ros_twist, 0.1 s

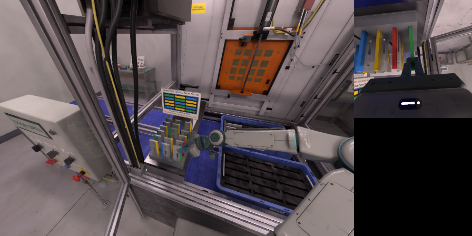R 417 272 1105, 4 76 -65, -100 5 0, 9. Base. Head 16 35. Camera 9 175 1615, 78 23 -58, 28 -96 0

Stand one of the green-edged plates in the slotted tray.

twist: {linear: {x: -0.006, y: -0.001, z: 0.168}, angular: {x: 0.00, y: 0.00, z: 0.00}}
gripper: {position: 0.000}
cmd_vel: {linear: {x: 0.000, y: 0.000}, angular: {z: 0.00}}
head: {pan: 0.00, tilt: 0.00}
